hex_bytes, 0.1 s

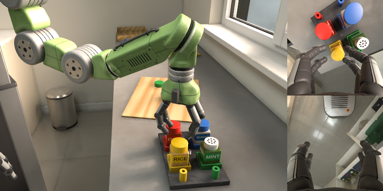R -352 371 340, 0 100 0, 77 0 64, 126, tips 18 -74 147, 18 74 147, -18 74 147, -18 -74 147. L 86 381 542, 1 100 0, 91 -1 -42, 44, tips 19 31 146, 18 -29 147, -18 -30 147, -18 30 147. Base. Camera 508, -1 46 89, 100 2 0

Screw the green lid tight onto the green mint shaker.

80080080080080080000080080080080080080080080080080080080093C7827F08197FC6E2A0E800800800800800800800800800800800800800800800
